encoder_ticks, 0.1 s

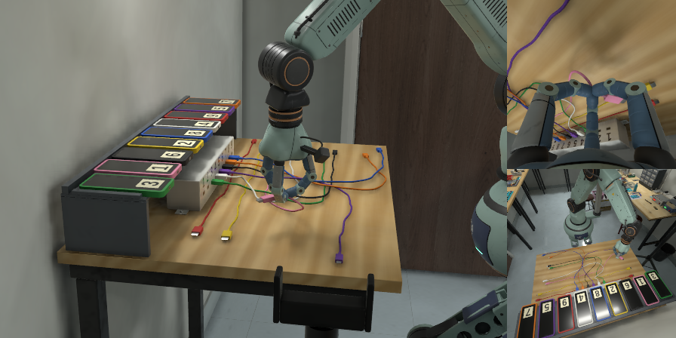R joints -28 27 97 -14 51 16, 433 205 62, -1 -13 -99, 94 35 -5, 0, tips 0 -7 133, 8 5 133, -5 5 133. Torso joints 198. Base. Camera 321 1302 474, 15 -94 -31, -99 -16 1
1733,2354,3156,1884,2630,2234,0,0,-7,133,8,5,133,-5,5,133,198,0,0,2048

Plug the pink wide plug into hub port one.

1746,2364,3136,1891,2652,2319,13,0,10,119,-15,-8,111,16,-9,110,198,0,0,2048
